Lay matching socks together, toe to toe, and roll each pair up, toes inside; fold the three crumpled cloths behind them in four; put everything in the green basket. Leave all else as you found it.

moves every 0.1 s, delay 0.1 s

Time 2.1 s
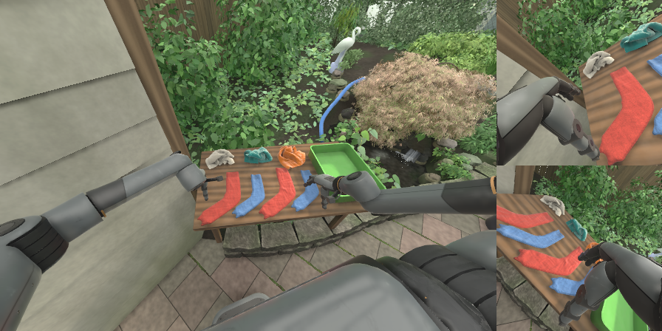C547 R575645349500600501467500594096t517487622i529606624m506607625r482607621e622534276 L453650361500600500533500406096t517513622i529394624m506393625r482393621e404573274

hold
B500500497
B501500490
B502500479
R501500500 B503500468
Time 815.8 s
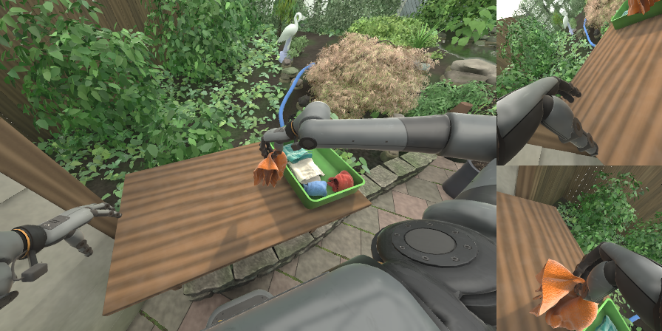C547 R525603366496600503419495559007t510536622i525559624m506562625r487556621e613533295 L398615297501600509482509402091t516507624i528400625m506399624r483399621e385523193

R533497510499510499500i499487495 L501493494501497500500e506494492
R533497511500510499500r500497500 L501493494502498500500t501501500i500499500m500499500r500499500e507489495
R533498511500509499500 L500493493502498500500m500499500r500499500e508486497
R533499510500509499500 L501494493501498500500t500501500m500498500r500498500e508486498
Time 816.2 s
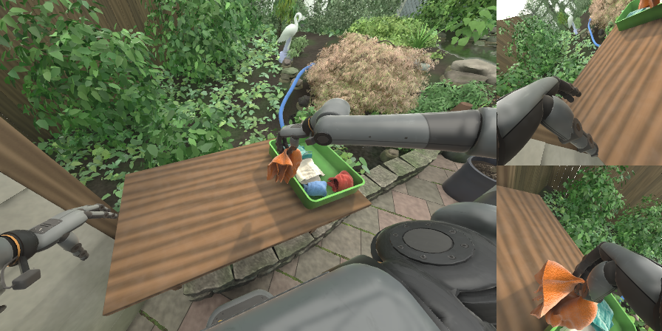C547 R540602370498600503430496571007t509536622i524558624m506562626r487556622e615527288 L398612295501599511486512402093t516508623i529398625m506399624r483399621e388520190

R533499509500509499500t510525490 L502494493501498500500t500501500r500499500e507489497
R534498510499509500500 L502494493501498499500i500499500r500499500
R534498510499509500500 L501493493501498499500t500501500
R534499510500509499500 L501494493501498500500m500499500r500499500
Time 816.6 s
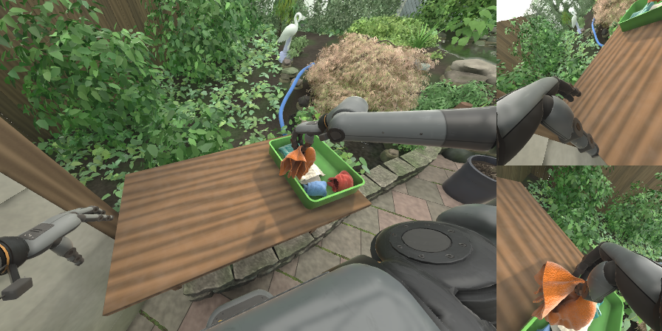C547 R555602375498600502439497579007t509536622i524557624m506562625r487556622e616524284 L399610291501599513489513401096t517509623i529397625m506397624r482397621e391515188

R533499510500509499500m500489495 L501494493501498500500t500501500r500499500
R533499510499509500500 L502494493501498500500i500499499m500499500r500498500
R533499510499508500500 L502494493501498500500m500499500r500499500
R531499510500507499500m500489496 L501494494501498500500t500501499i500498499m500499500r500499500
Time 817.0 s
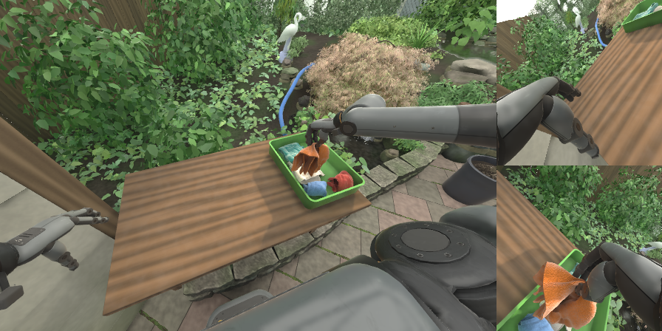C547 R569601379499600501450498587006t508536622i524556624m506562625r487556622e616521281 L399607288501599515493515401096t517510623i529398625m506396624r482396621e395514184

R530499510500507499500 L501495494501498499500t500501500m500499500
R529499509499507499500 L501495494501498499500
R527499509499506499500r500497499 L500495495t500501500i501495498m500499500r500499500
R524499509500505500500m500489495 L500496495500499500500i500496499m500501500r500501500
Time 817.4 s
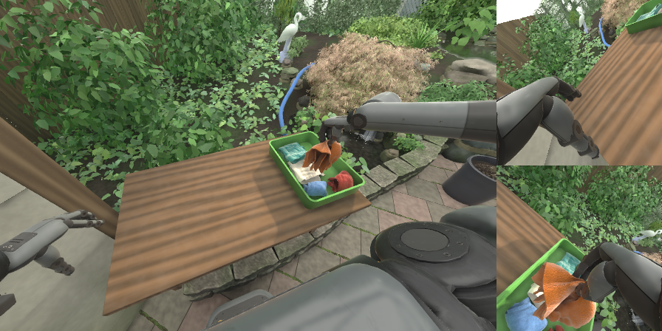C547 R583601383500600500459500591006t508536622i524556624m506562626r487556622e616521280 L400604286501599516496516401096t517511622i528400625m506395624r482395621e399513180

R523500509500505500500 L501497496500498500500t500501500i501494498m500498500r500499500
R523500508499505499500 L501497496501498500500t500501499r500498500
R523500508499505499500 L500497496r500498500
R522499508499504499500 L500497497
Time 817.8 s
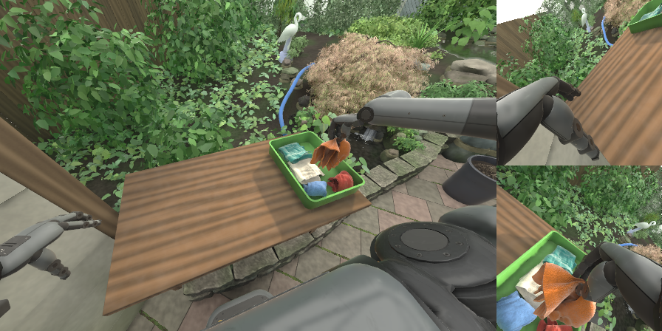C547 R593601387500600499466501594006t507536622i524556624m506561626r487555622e616522282 L400603284500599517498517401096t516512622i529396624m506394625r482394621e401512178

R521499507499504499500i499489496 L500498498
R520499507499504500500
R518500507499503500500 L500500500
R516500506499503499500t512526490
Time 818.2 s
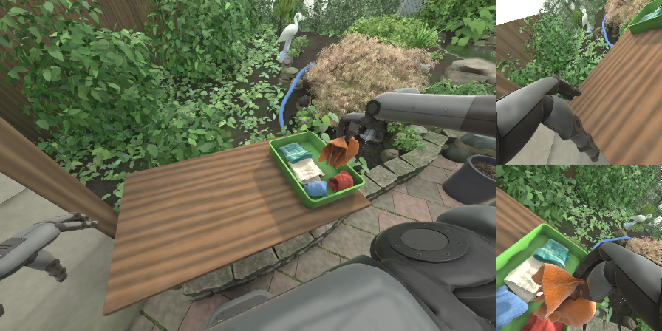C547 R603601390501600498472502596006t507536622i524555624m506561625r487555622e616524283 L400602283500599517498517402096t516513621i529396624m506393625r482393621e402512177

R513499505500503499500
R511499504m500488495
R506500502500501500500
hold
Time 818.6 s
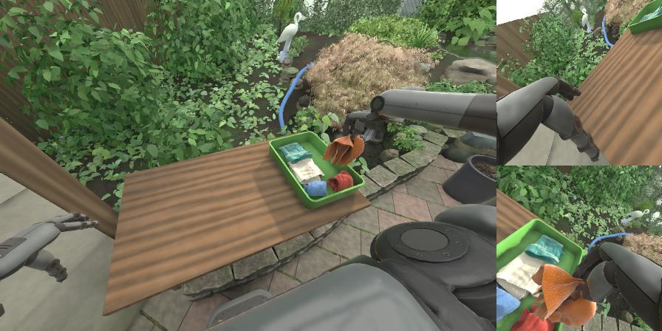C547 R609601392501600497475503597005t507536622i524555624m506561625r487555622e616526285 L400602283500599517498517401096t516513621i529396624m506393625r482393621e402512177

hold
hold
R500501500 L500502500
R500506500e500507500 L500507500e500507500
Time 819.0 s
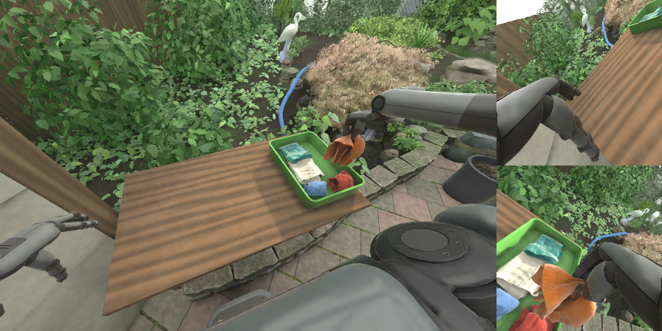C547 R609601392501600497475503597005t507536622i524555624m506561625r487555622e616526285 L400602283500599517498517401096t516513621i529396624m506393625r482393621e402512177

R500515500e500516500 L500515500e501515500
R500522500e500522500 L500522500e500522500
R500526500e500523501 L500526500e498525500
R500526500e500523501 L500526500e497525500
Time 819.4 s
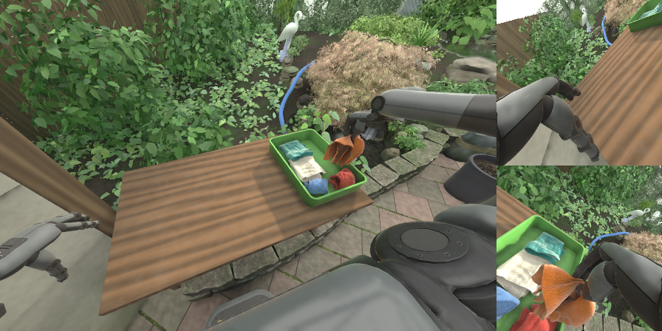C547 R609601393501600497475503597005t507536622i524555624m506561625r487555622e616526286 L400603283500599517498517401096t516513621i529396624m506393625r482393621e402512177

R500522500e500521500 L500522500e499522500
R501520499e500520500 L499520499e500520500
R500518499e500519500 L500519499e501519500
R500516499e500519499 L500516500e503517499
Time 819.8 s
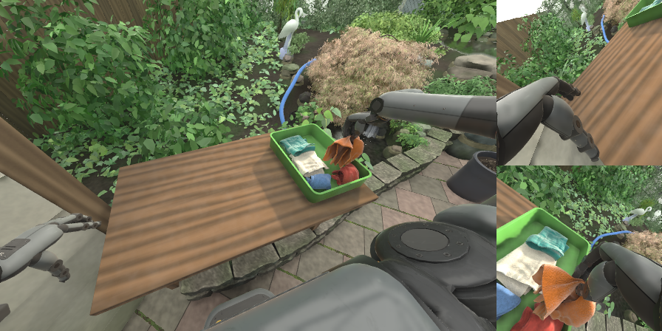C547 R609603393501600497475503597005t507536622i524555624m506561625r487555622e616526286 L400604283500599517498517401096t516513621i529396624m506393625r482393621e401513177

R500509501e500515499 L500510500e505512499
R500503500
hold
hold
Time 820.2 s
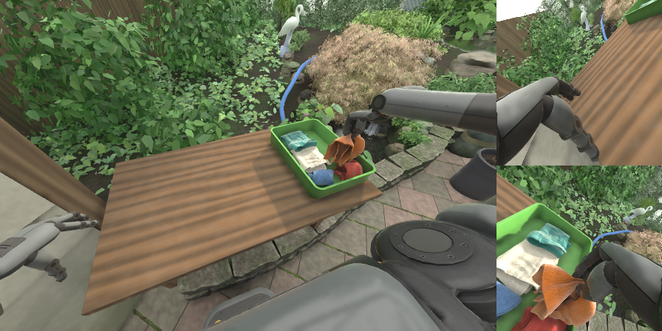C547 R609600392501600497475503597005t507536622i524555624m506561625r487555622e616525285 L400602283500599517498517401096t516513621i529396624m506393625r482393621e403511177

hold
hold
hold
hold
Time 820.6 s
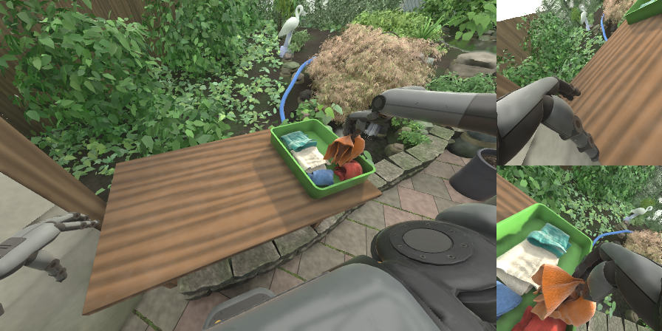C547 R609601392501600497475503597005t507536622i524555624m506561625r487555622e616526285 L400602283500599517498517401096t516513621i529396624m506393625r482393621e403512177

hold
hold
hold
hold
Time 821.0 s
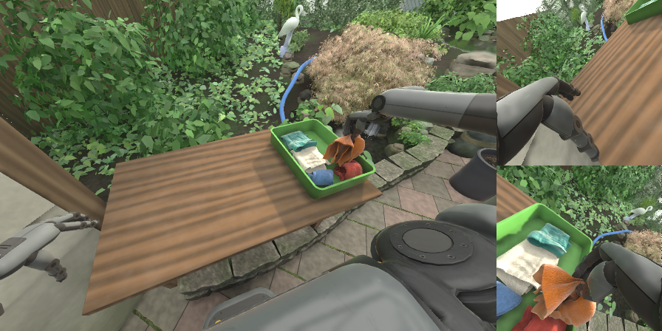C547 R609601392501600497475503597005t507536622i524555624m506561625r487555622e616526285 L400602283500599517498517401096t516513621i529396624m506393625r482393621e402512177

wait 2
R501501498498500500500
R502503496496500499500
R502504496495501498500r500497499
R502505495494501498500
R501506495494500499500
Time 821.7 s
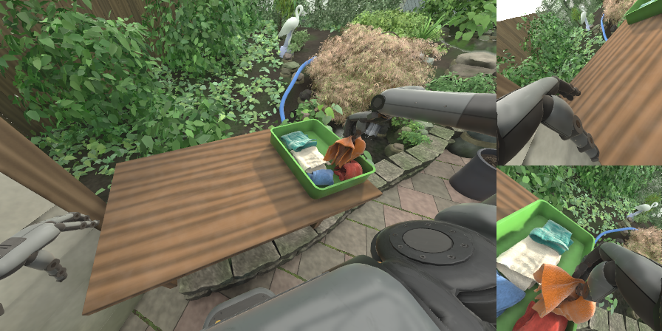C547 R610602391502600492476508597005t507536622i524555624m506561625r487555622e616526286 L400602283500599517498517401096t516513621i529396624m506393625r482393621e402512177

R501507497495500499500
R500508501496500499500
R499509505497500499500
R498510509498500499500t512527490m500489496
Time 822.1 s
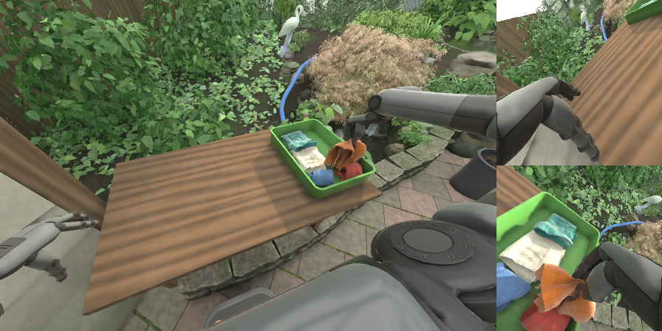C547 R610605390504599484476516596005t507535622i524554623m506561625r487554622e616528289 L400602283500599517498517402096t516513621i529396624m506393625r482393621e402512177

R497510511
R497510512499500499500i499490496
R497511513
R497511513499501500500t512528490
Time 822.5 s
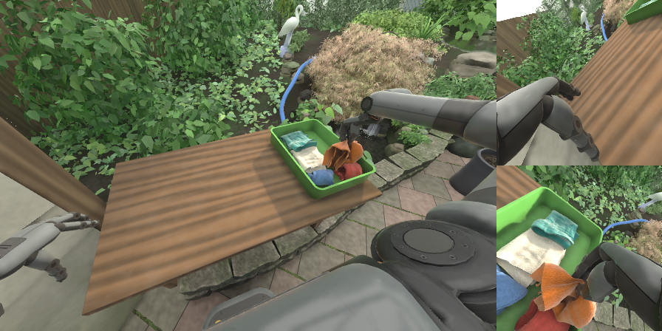C547 R609609394505598482476518595005t507535623i524554623m506560626r487554622e614533294 L400602283500599517498517402096t516513621i529396624m506393625r482393621e402512177

R497510512499501500500
R497510512i499489495m500489495r500497499
R496510512500500499500m500488495
R496510513
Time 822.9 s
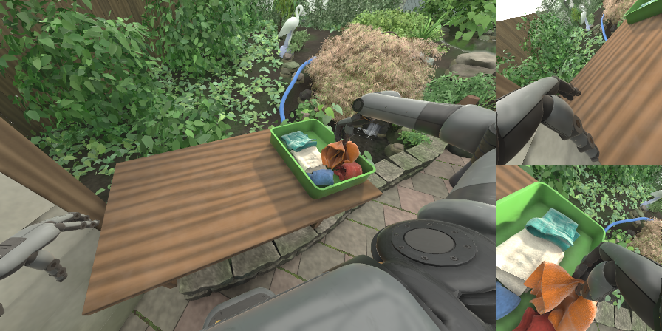C547 R608614399504598481476520595005t507535623i524554624m506560626r487554622e611539300 L400602283500599517498517402096t516513621i529396624m506393625r482393621e402512177

R496510513
R497510513499500500500
R497510513
R497510512
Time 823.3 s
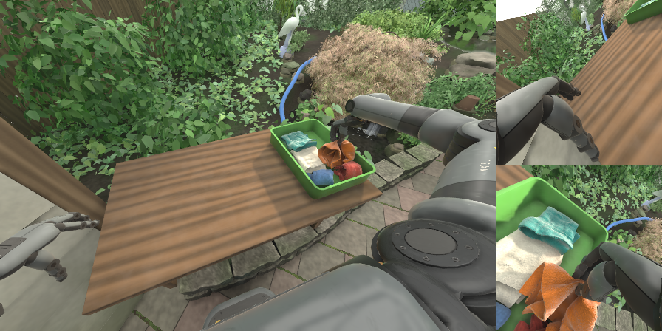C547 R607619405505598480476521595005t507535623i524554623m506560626r487554622e607544306 L400602283500599517498517402096t516513621i529396624m506393625r482393621e402512177

R497511512501500499500
R496511512
R496512512501500500500
R497511512
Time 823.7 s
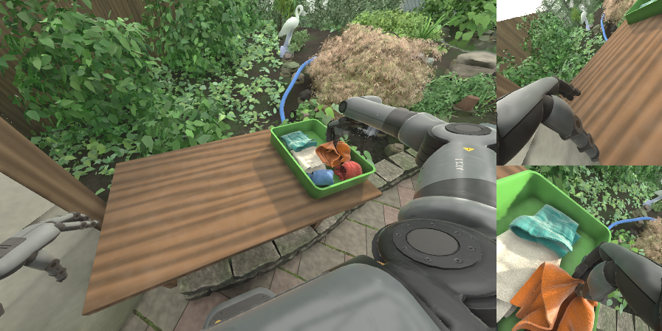C547 R605624410505598480476521595005t507535623i524554623m506560626r487553622e602550311 L400602283500599517498517402096t516513621i529396624m506393625r482393621e402512177

R498511511502500500500
R498509509
R499507507
R499503504
